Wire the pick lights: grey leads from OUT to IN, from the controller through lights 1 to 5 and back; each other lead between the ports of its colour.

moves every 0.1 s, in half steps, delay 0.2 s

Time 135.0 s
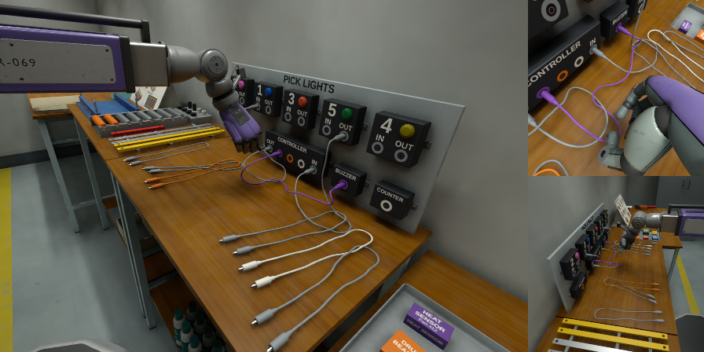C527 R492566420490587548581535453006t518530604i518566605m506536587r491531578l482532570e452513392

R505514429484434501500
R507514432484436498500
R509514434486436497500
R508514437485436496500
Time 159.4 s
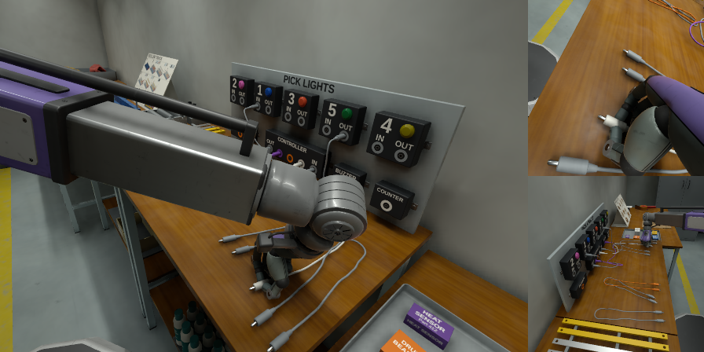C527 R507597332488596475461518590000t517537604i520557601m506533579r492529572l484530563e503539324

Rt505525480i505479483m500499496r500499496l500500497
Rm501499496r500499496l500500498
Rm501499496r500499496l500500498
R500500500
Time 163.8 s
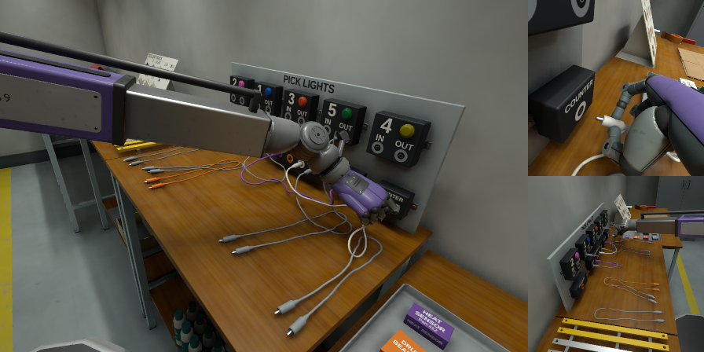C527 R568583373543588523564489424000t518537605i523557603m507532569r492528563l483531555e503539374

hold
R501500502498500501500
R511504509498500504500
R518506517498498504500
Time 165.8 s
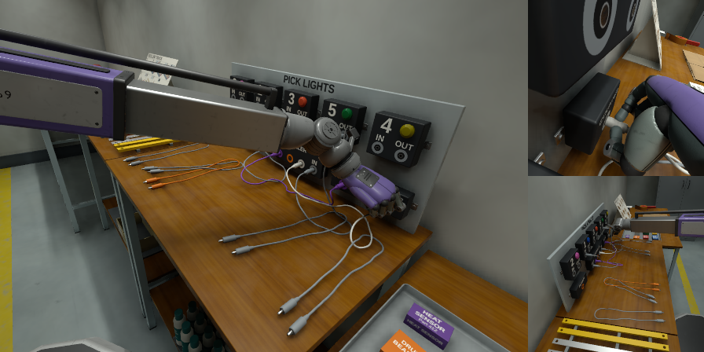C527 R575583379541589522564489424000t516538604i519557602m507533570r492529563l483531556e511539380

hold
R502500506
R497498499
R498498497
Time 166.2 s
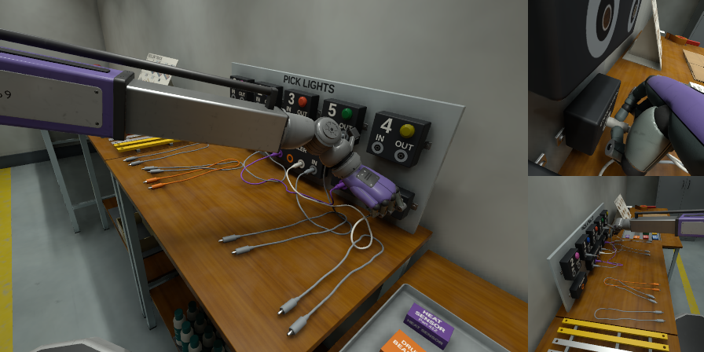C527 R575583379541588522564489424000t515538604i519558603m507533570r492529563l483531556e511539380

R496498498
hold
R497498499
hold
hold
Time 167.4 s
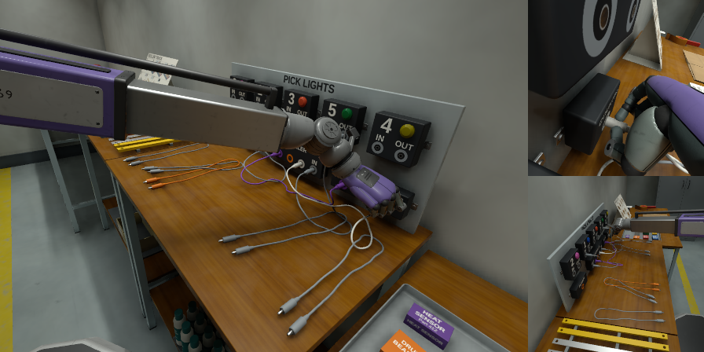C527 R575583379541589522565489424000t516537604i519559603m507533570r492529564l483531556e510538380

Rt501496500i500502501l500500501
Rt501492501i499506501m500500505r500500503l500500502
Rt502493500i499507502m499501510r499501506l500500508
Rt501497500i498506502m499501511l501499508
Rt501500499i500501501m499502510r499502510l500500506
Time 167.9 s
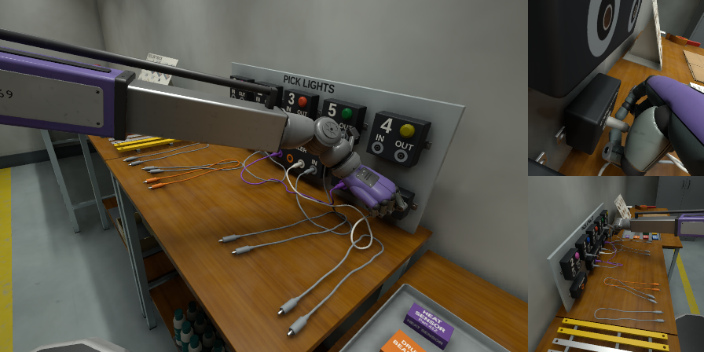C527 R575583379540589522565489424002t516531605i519564604m507533572r492528565l482531557e511539380

Ri500499500m500503507l500501503
R498496497r500502506l500501503
R485488488m500501503r500501503l500502507
R472480480500498500500m500501502r500501502
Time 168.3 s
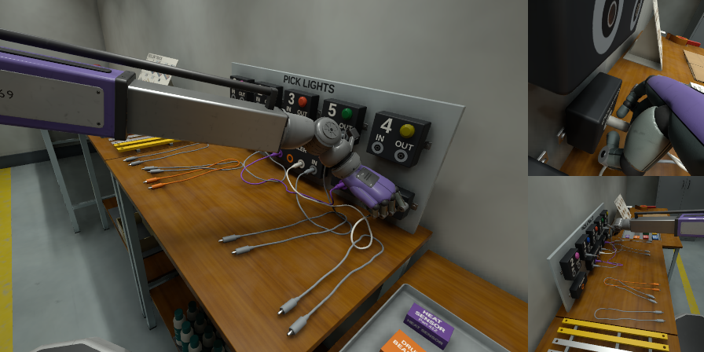C527 R575583379540589522565489424006t518530604i518566605m507535584r491530575l482531564e511539380

R459476472498484504500
R453478466496468508500
R447482464493452512500
R441486463491442516500
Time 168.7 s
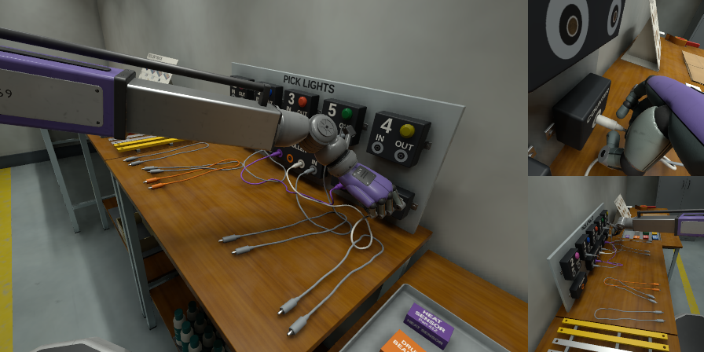C527 R570580376538590524569490428006t518530604i518566605m507536586r491532578l482532570e504535373

R438490465488438515500
R438492469486436515500
R440496475486434512500
R443498480487434509500
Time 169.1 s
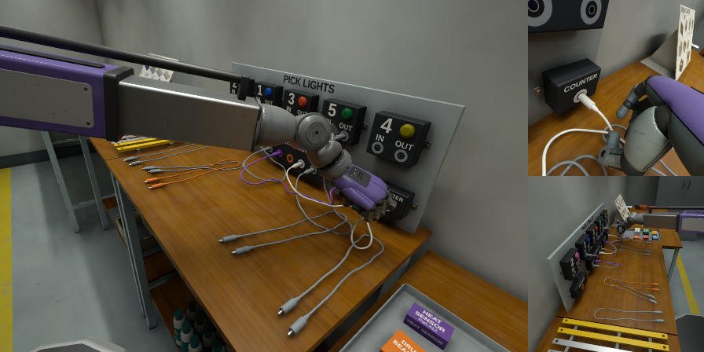C527 R558578369519594528591493459006t518530604i518566605m507536587r491532578l482532570e496530358

R446502484486434507500
R447502485486434507500
R446506488484432506500
R446508488486432505500
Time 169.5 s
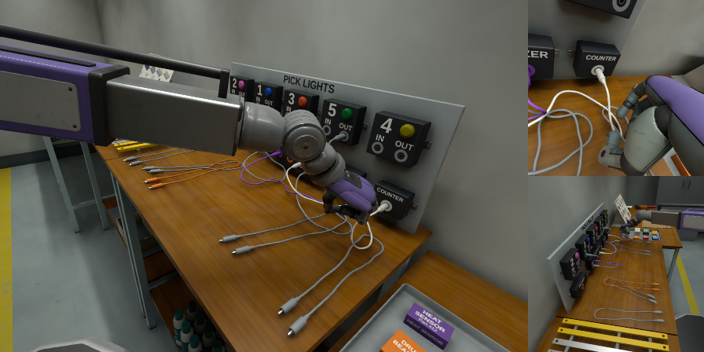C527 R547578365503597523600497502006t518530604i518566605m507536587r491532578l482532570e493528347

R447512490485432503500
R447512490484434501500
R446514491484434498500
R447514490483434497500
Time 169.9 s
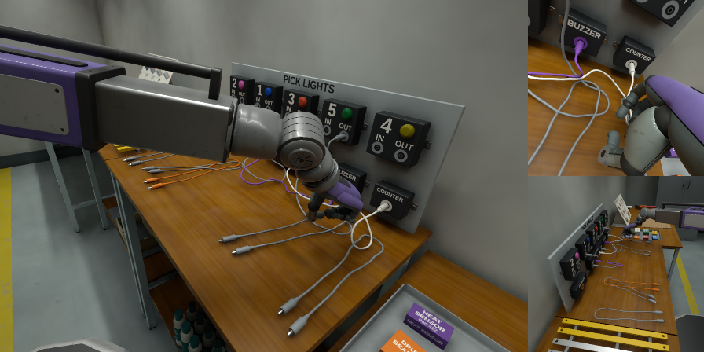C527 R536580363493599512589501545006t518530604i518566605m507536587r491532578l482532570e491527340

R447514493485434496500
R447514493487434495500
R445512494488434496500
R445512494488432496500
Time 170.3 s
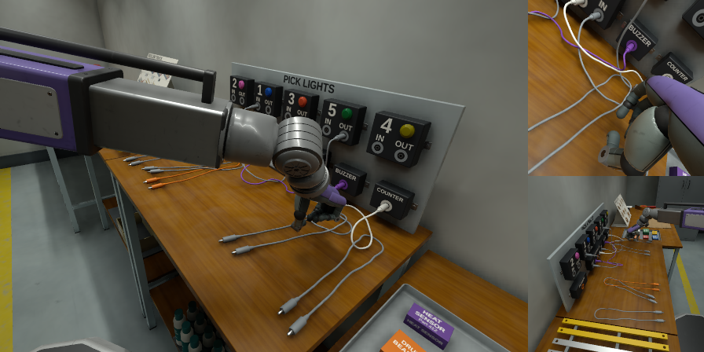C527 R526583361494600499563504578006t518530604i518566605m507536587r491532578l482532570e489528337

R446510498492432498500
R445508501494432502500
R444502506494434509500
R444496514493436514500
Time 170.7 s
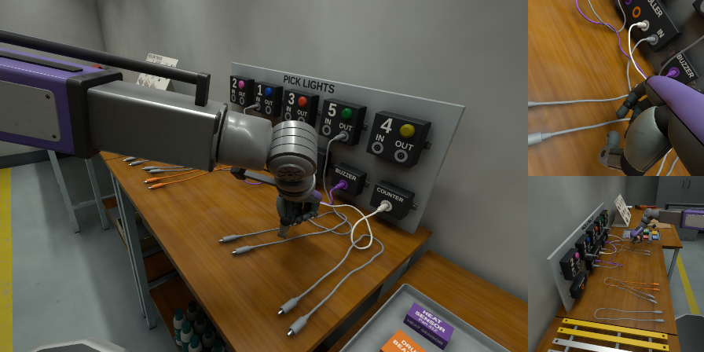C527 R516585360500600491523509597006t518530604i518566605m507536587r491532578l482532570e488529337

R447490519491440518500
R450488519490446521500
R452490515490454517500
R455492511490462514500
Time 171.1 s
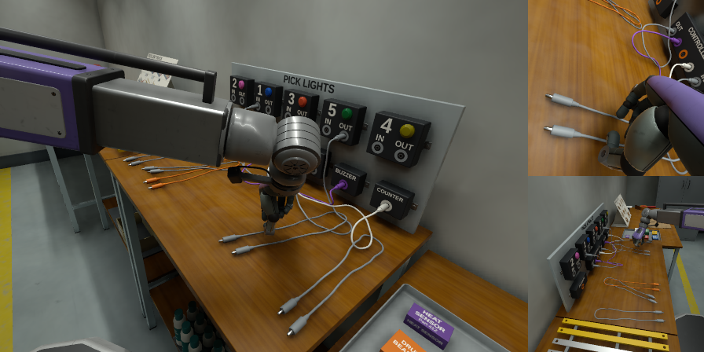C527 R506584362497599486481513597006t518530604i518566605m507536587r491532578l482532570e491527343

R457498505494476509500
R461502500
R473502496
hold
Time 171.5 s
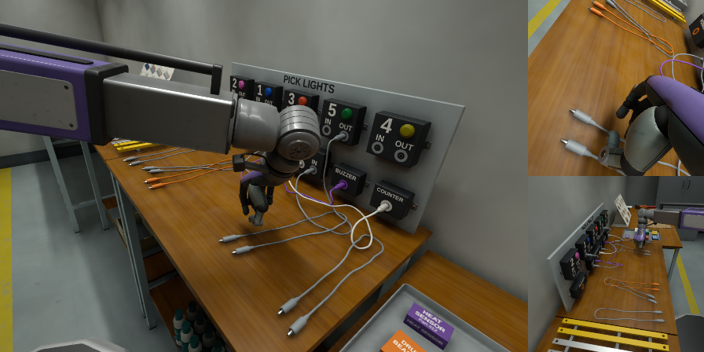C527 R497583364494598480459515590006t518530604i518566605m507536587r491532578l482532570e489527348

hold
hold
hold
hold
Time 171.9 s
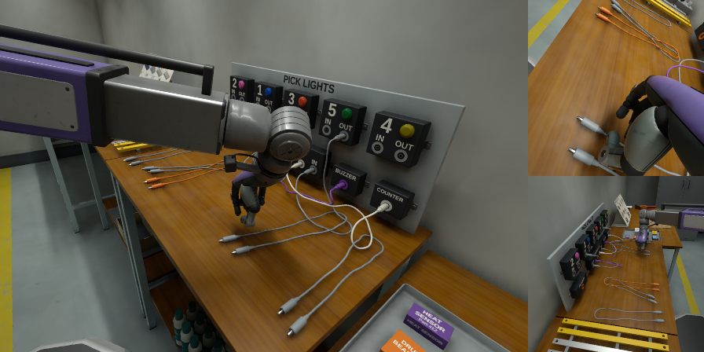C527 R495584363493598480459515590006t518530604i518566605m507536587r491532578l482532570e488527348

R499500498
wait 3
R489512498t500502500
R481524496499500498500t500504498i500495498m500499499r500499498l500500499
R474536493t500501500i500499500m499500500r500499500l500500501
R475538495t500502499i500497499r500500499l500500501
R481536496t501508497i502492496m500499497r500499496l501500498
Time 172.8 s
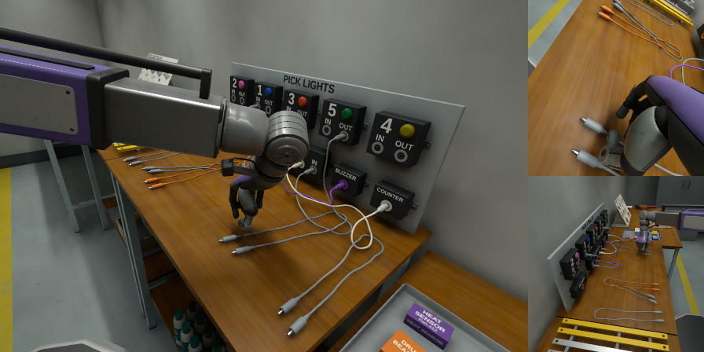C527 R493587363494598480459516590003t518532603i518564604m507536586r491531578l482532570e485531347

R489530498t500500501i500499500m500500501r500500499l500500501
R496526498t500503499i500496498m500500499r500499498l501500499
R499522496t500496502i499504502m500501502r500500502l500500502
R501518494t500497501
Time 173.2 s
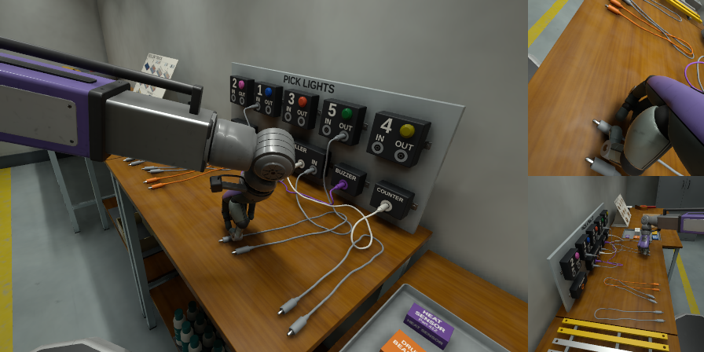C527 R490594362494598480459516590000t518536602i519560603m506536585r492531577l482532569e483536347

R503520493
R502518496i501496500
Ri500496500
hold
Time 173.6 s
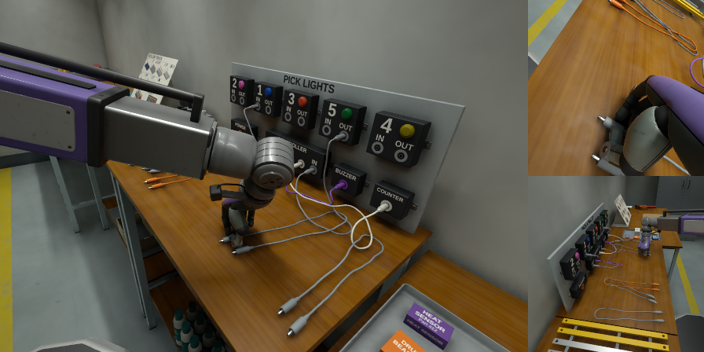C527 R490597361494598480459516590001t518533603i519561603m506536587r492531578l482532570e483538346

Rt500505498i500499500r500500499
Rt501516492i502490495m500499496r500499497l501500497
Rt503525484i504482487m500498496r500499496l502499496
Rt503525482i505480484m500498496r500499496
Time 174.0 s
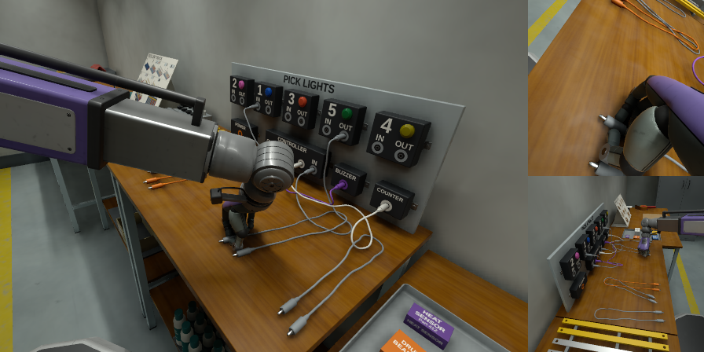C527 R490597361494598480459516590000t518534603i519557602m506536587r492531578l482532570e483539346

Rt503526482i505479483m500498496r500499496l502500496
Rm500498496r500499496l502500496
Rt504525482i505479484m500499496r500499496
Rt504525481m500499496r500499496l501499496
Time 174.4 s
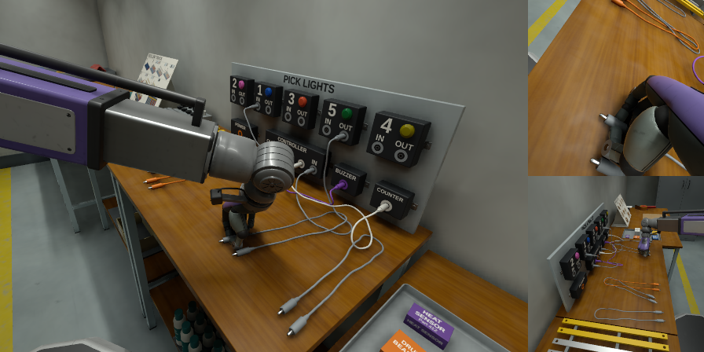C527 R490597361494598480459516590000t518537603i520557601m506534581r492530574l483531565e483539346

Ri505479483m500499496r500499496l500499496
Rm500499496r500499496
Rm500499496r500499496l500500498
Rm500499496r500499496l500501498
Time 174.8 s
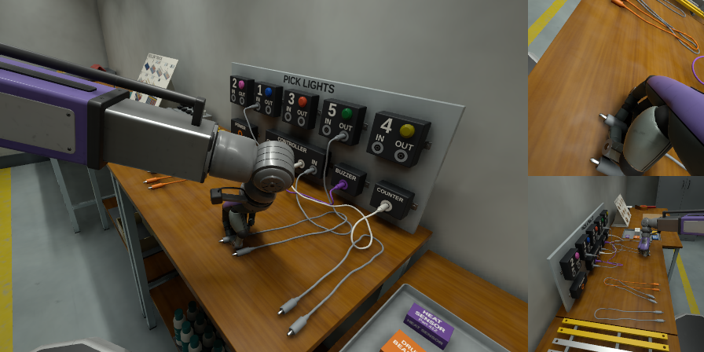C527 R490597361494598480459516590000t518537604i519557602m506533577r492528570l484530560e484538346

R500502500
R500488500m500500497r500500497l500501499
R500470500502504499500
R500456500503516498500
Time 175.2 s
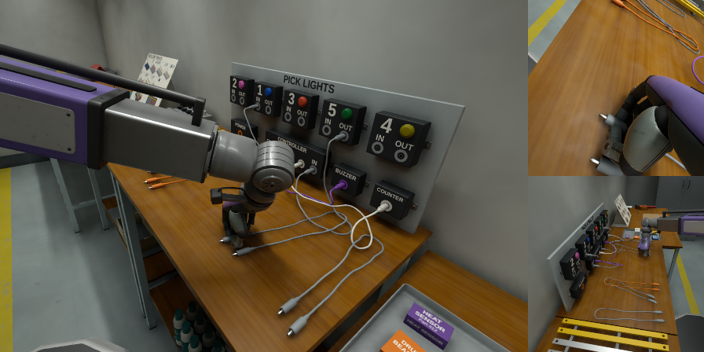C527 R490597361494598480459516590000t518537604i519557602m507532572r492527566l483531557e483538346

R500450500502530496500
R504452502504544492500t503525478m500500499r500501498
R507456507506554491500
R510460515505560489500
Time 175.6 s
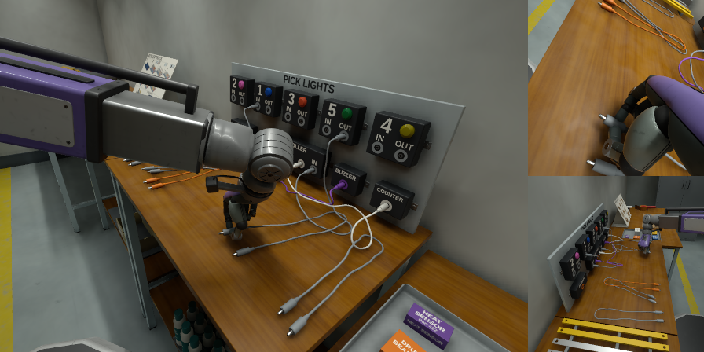C527 R490589361493598482472515595000t518537605i519557602m507532571r492528565l483531557e479531343

R514460524504562492500
R516460535504562495500
R521460541503564498500
R520462547506562501500
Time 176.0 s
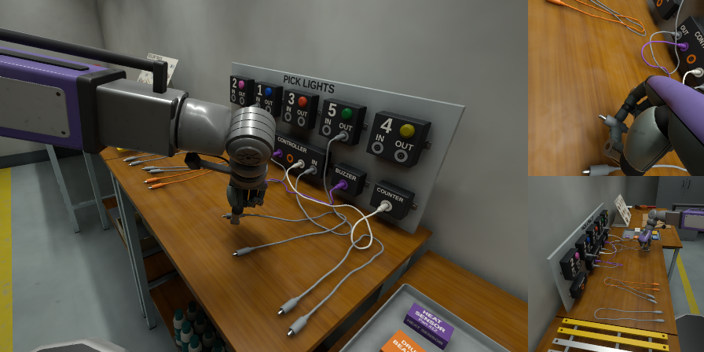C527 R493581365493599488511513599000t517537605i519557602m507532570r492528564l483531557e471524343

R521464549505562504500
R521466553506562506500
R520468554508562504500
R521470556509562503500
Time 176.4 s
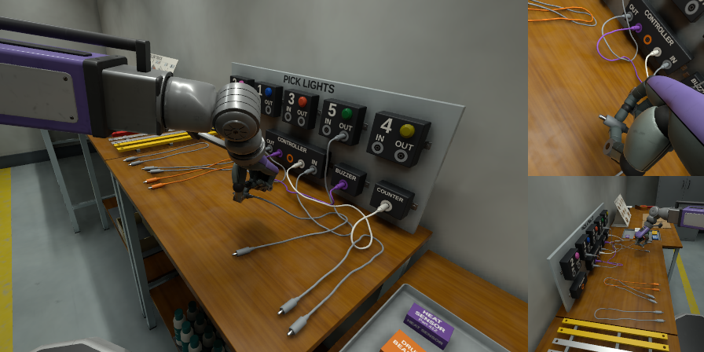C527 R497574374487599495550511586000t517537605i519557602m507532570r492528564l483531557e467519350

R518470555509562503500
R518472555511564505500
R518470555512562504500
R517470554513562501500
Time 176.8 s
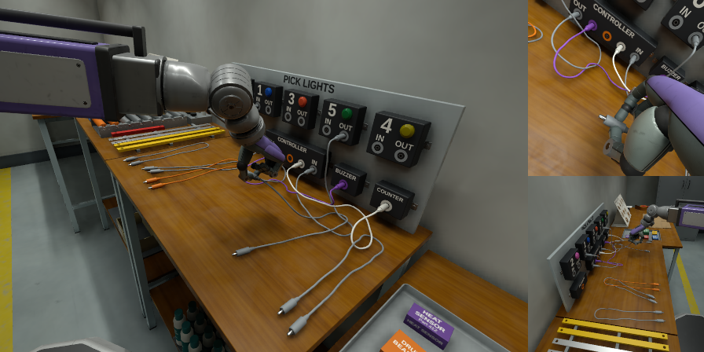C527 R500568385484598506580509559000t517537605i519557602m507532570r492528564l483531557e463515359

R515470555512562499500
R511472555513562498500
R511472555513562498500
R514472556514562495500
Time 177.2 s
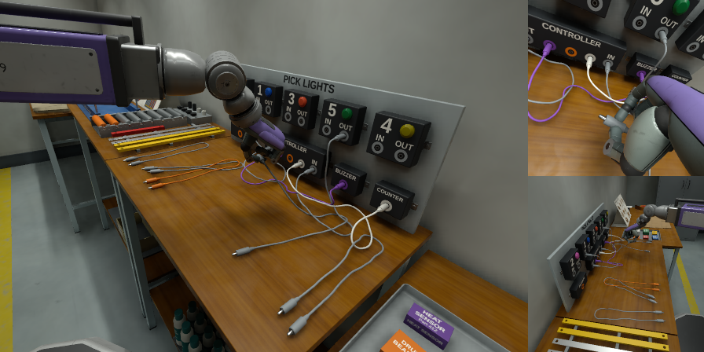C527 R504563397488597520597508522000t517537605i519557602m507532570r492528564l483531557e459512371

R515472555513562494500
R516474556512562492500
R516474556512562492500
R519476557512562489500
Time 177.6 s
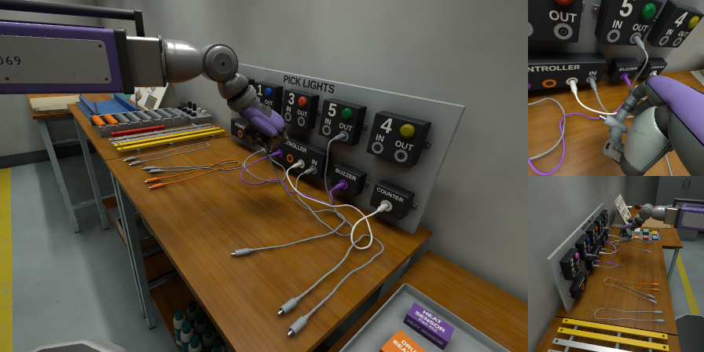C527 R507558408501595531598505482000t517538605i519557602m507532570r492528564l483531557e455510385

R522476555512560489500
R526480553511558488500
R528484549508552487500t505525477i505479483r499500498
R528492541505544489500
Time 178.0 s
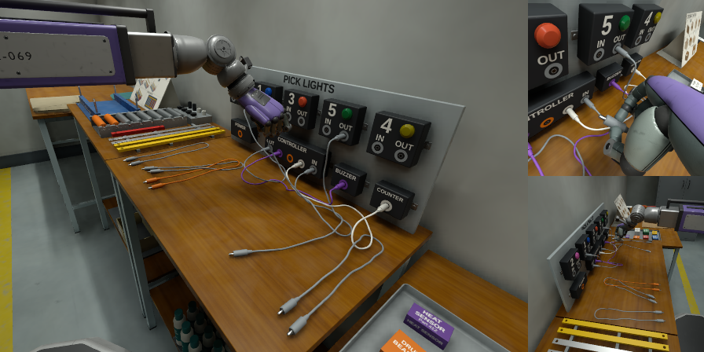C527 R512553419520592533583502445000t517538605i519557602m507532570r492528564l483531557e456508403

R531496535504534492500
R531500528502520496500
R528502524
R516502513
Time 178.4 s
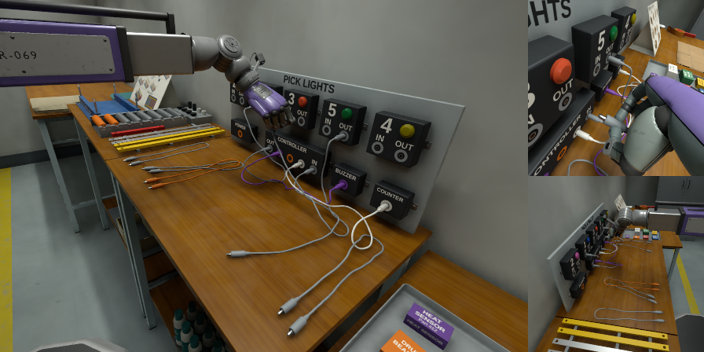C527 R518552427535589529565499424000t518537605i519557602m507532570r492528564l483531557e461509416

R507500503
hold
hold
R499498498
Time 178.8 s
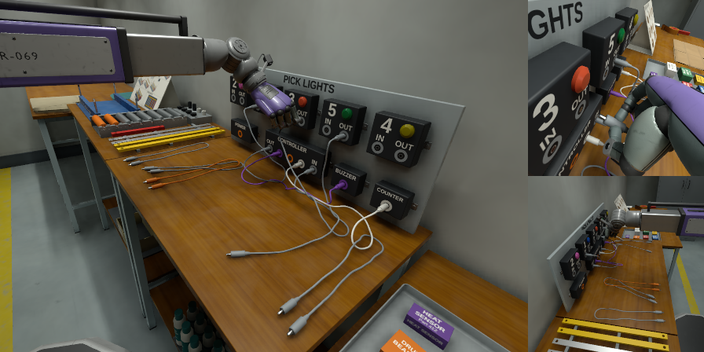C527 R521552429535589529564499423000t518537604i519557602m507532570r492528564l483531557e463510418

R500498500
R512504507503502501500
R522510514503504501500
R524510515
R519504514500502500500
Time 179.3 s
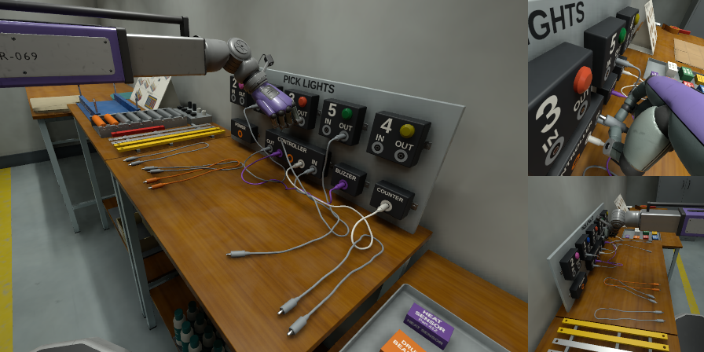C527 R523553431535589529563500423000t518537604i519557602m507532570r492528564l483531557e465510420

R513498508
R509496506
R508496504
R506494506
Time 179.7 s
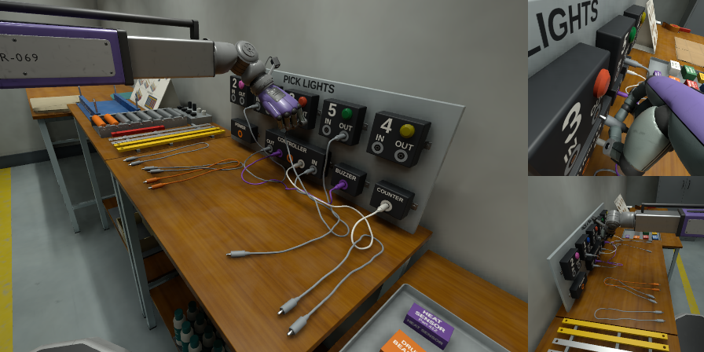C527 R526554433536589529563500422000t518537604i519557602m507532570r492528564l483531557e469511423

R503490505
R504486507
R506488508
R507490510
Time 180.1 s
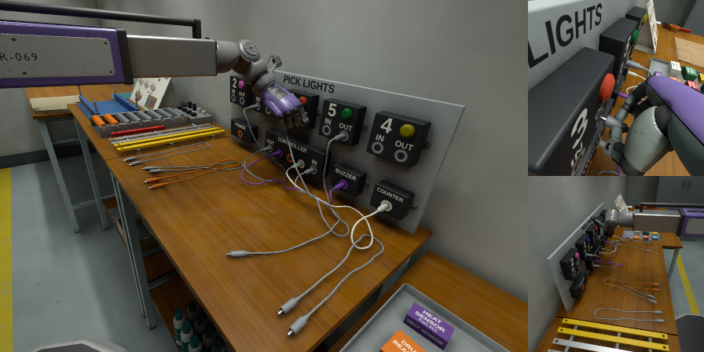C527 R527553434536589529562500422000t516538604i519557602m507532570r492528564l483531557e470510423

R507494514
R510496518
R510498518
R510500515
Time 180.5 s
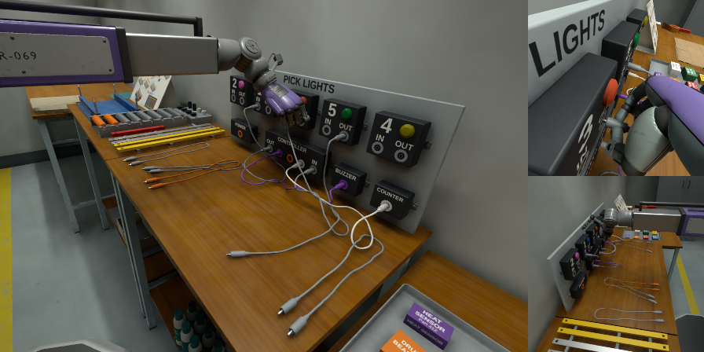C527 R528552435536589529562500422000t516538604i519557602m507532570r492528564l483531557e471509425

Rt506524479i506478481
hold
hold
R502498503
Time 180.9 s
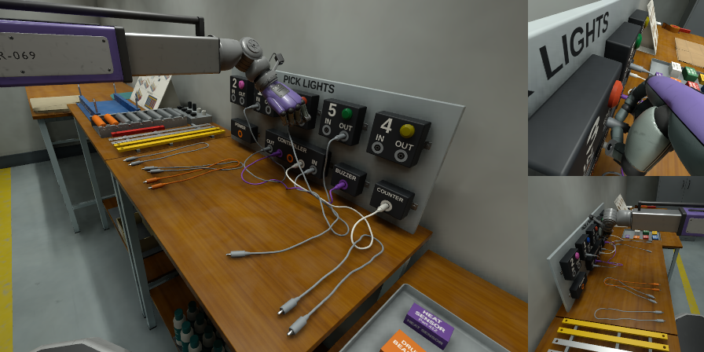C527 R528552436536589529562500422000t515538604i519557602m507532570r492528564l483531557e471509425

R499498498
R498498497
R496496498
R496496498
hold
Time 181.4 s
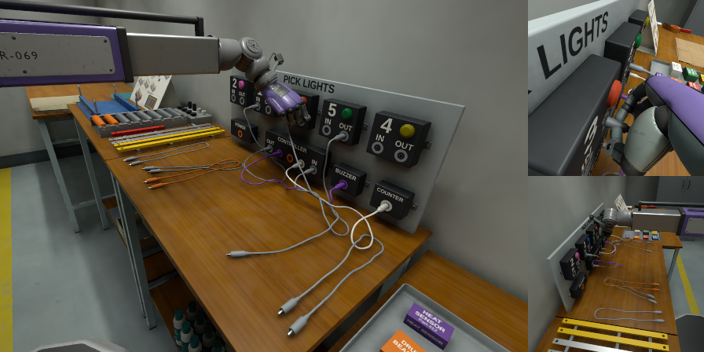C527 R528552435536589529562500422000t516538605i519557602m507532570r492528564l483531557e471509425

hold
R500498500
R501498502t504521486i504483487
Rt501507495i501494496r500500499
R501498502t500499500i500501500r500500499l500500499
Rr499500500l499500500
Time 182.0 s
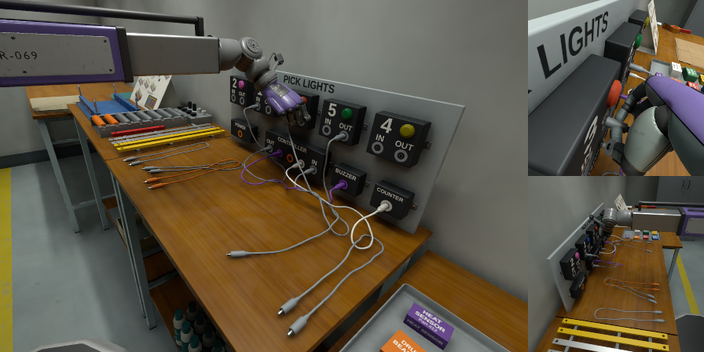C527 R528552435536589529562500422000t515537605i519558603m507532570r492528564l483531556e471509425

Rt501499500r499500500l500500501
Rt501499499i500499500r500500501l500500501
Rt501497500i500502501r501500500
Rt500492499i499506501m500500504r500500503l500500502
Rt501492500i499507502m500501507r500500503l500500507
Rt501496500i499506502m500502509r500502509l500500510
R499498498t501500500i499502501l500500506
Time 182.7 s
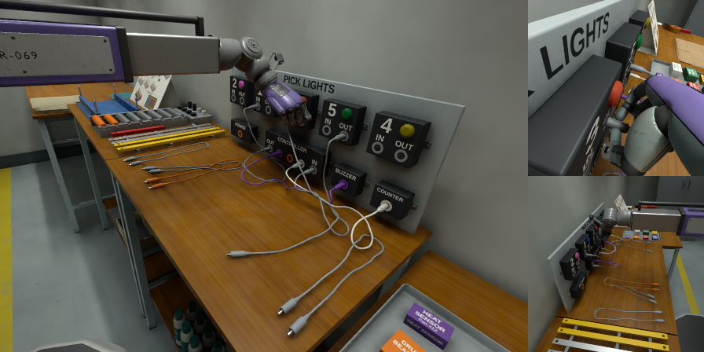C527 R528552436536589529563500422001t516531604i519563604m507532572r492528566l482531558e471509425

Ri500499500m500500507r500501505l501500506
R498496497m500501506r499501503l501501504
R487490487r499501503l500501502
R477482477500498500500m500501503l500501502
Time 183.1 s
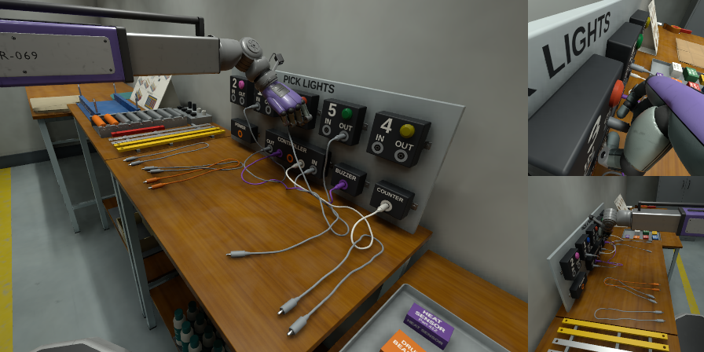C527 R528552436536589529563500422006t517529604i518566605m507533581r492530574l482531566e471509425

R464478464499488503500m500501502r500501502l500501502
R457480454496474505500m500501502
R451488441492460510500l500501502
R447500432489450512500m499502501
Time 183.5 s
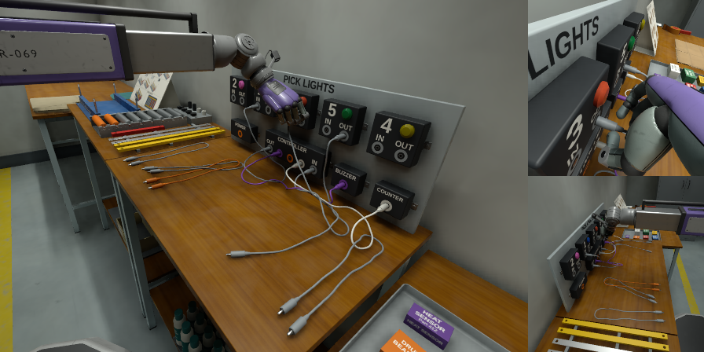C527 R523549431533589530566501425005t517530604i518565605m507534585r491531578l482532569e465506417

R451510427486444512500
R457518425485442510500m500501501
R469524429487440509500
R476528432487440509500
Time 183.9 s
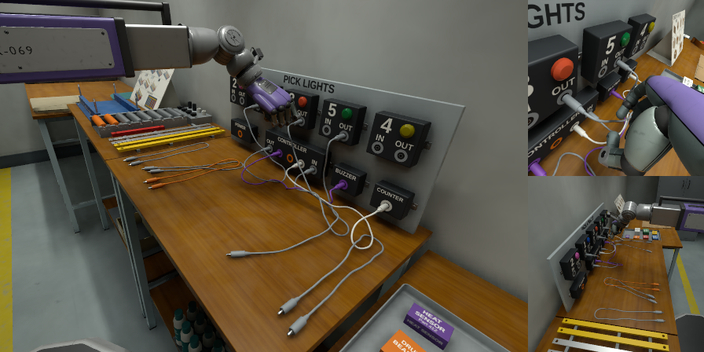C527 R513550419516594531587501451006t517530604i518565605m506536586r491531578l482533570e458505398

R482532435487438506500
R484536436486438505500
R487538438485438503500
R487538441484440501500
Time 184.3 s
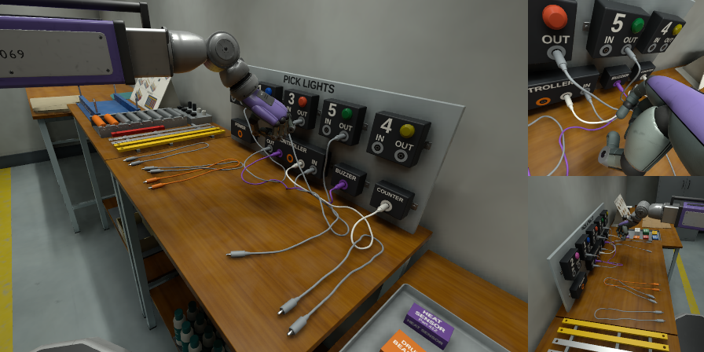C527 R508556406500597526599503489006t517530604i518565605m507536587r491531578l482533570e458509380

R487540441483438500500
R488540443484438498500
R491540443485438496500
R491542443485440496500
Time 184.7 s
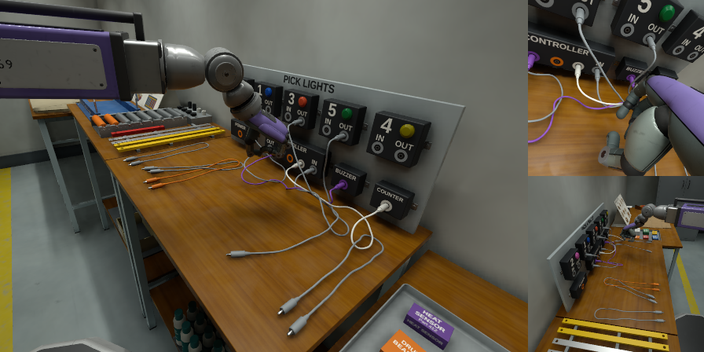C527 R506564394491599514596504529006t517530604i518565605m507536587r491531578l482533570e461514367

R489542445484440494500
R489542445486438493500
R492540445488438493500
R494538444491438494500
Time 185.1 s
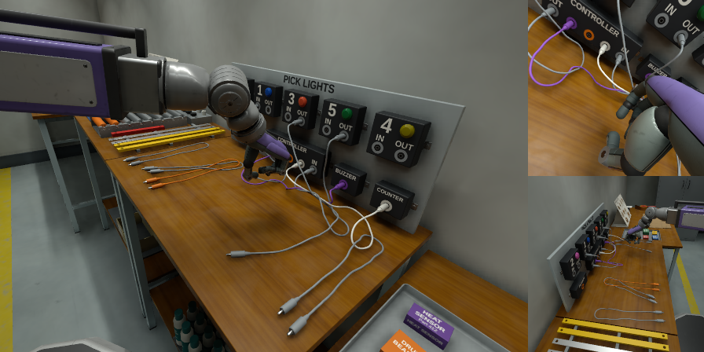C527 R504572383492600501577506564006t517530604i518565605m507536587r491531578l482533570e465519356

R494536444492438496500
R494530444493436497500
R498520443496438505500
R502510443496438512500
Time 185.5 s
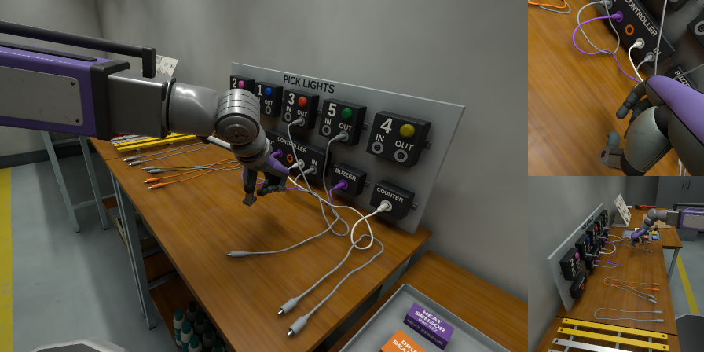C527 R503579372498600493544507589006t517530604i518565605m507536587r491531578l482533570e471525346

R506502445496444515500
R506498448496450515500
R501500451495458513500
R499504455495466511500
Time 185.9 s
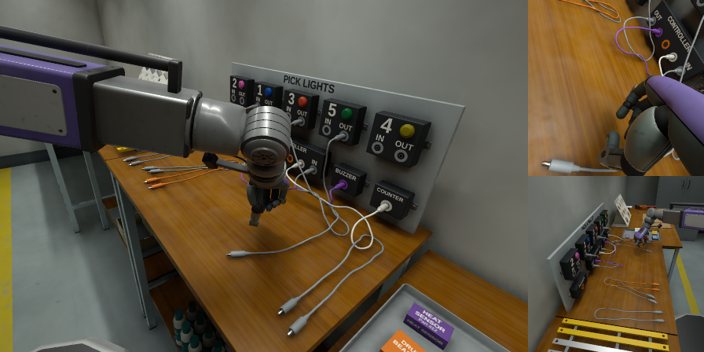C527 R503582361495599489506511599006t517530604i518565605m507536587r491531578l482533570e484526338

R495510460496480505500
R495512467498492504500
R495510482498498501500
R499504491
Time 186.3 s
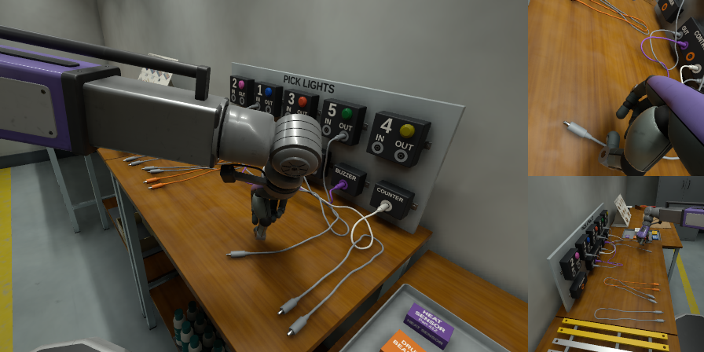C527 R503583353492599486486513598006t517530604i518565605m507536587r491531578l482533570e489527333

hold
hold
hold
R484510498t500502500
R473524496t501504498i501496498m500500499r500499498l501500500
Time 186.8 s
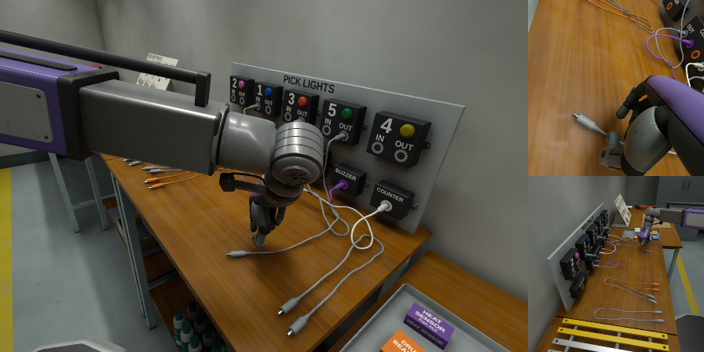C527 R503584351492599485486513598006t517530604i518565605m507536587r491531578l482533570e489528333

R465538495498498501500t500501500i500499500m499500500r500500499l500500501
R468542495t500502499i500497499
R476540497t501507497i501493497m500499497r500499497l501499498
R486534497t500500501i500500501m501500500r500499500l501500501
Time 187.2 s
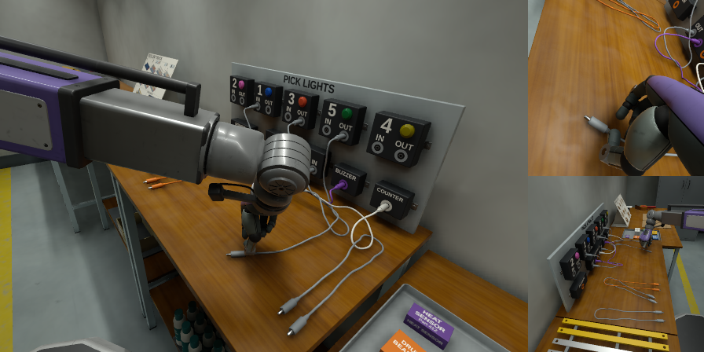C527 R497590350492598485485514598003t518532604i518563604m506536587r491531578l482532570e485533332

R494530499t500499501i500501501m500500501r500500501
R498524501r500501501
R500516500
Ri499502501
